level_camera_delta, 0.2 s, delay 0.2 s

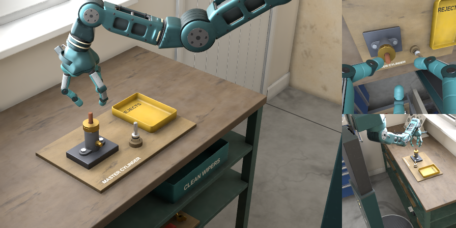R -189 784 1313, 25 97 6, 94 -25 23, 60, tips 0 -38 153, 33 19 152, -33 19 152. Base. Camera 979, 1 54 84, 100 -2 0

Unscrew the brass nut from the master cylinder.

R498512497500501499501t500500500i500501500m500501500 B500500500
